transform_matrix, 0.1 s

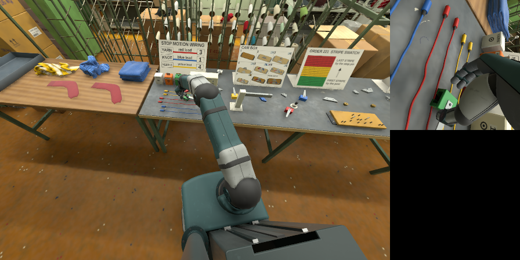R 798 122 55, 18 -40 -90, 70 70 -17, 54, tips 15 12 124, 21 81 125, 4 81 125. Base. Camera 10 162 758, 55 -9 -83, -16 -99 0
matrix: -0.697 0.696 0.175 0.798 0.596 0.697 -0.398 0.122 -0.399 -0.173 -0.901 0.055; gripper: 0.054; thumb: 0.015 0.012 0.124; index: 0.021 0.081 0.125; middle: 0.004 0.081 0.125
base: 0.000 0.000 0.000

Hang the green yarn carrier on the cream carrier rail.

matrix: -0.701 0.686 0.196 0.797 0.579 0.707 -0.405 0.122 -0.417 -0.170 -0.893 0.053
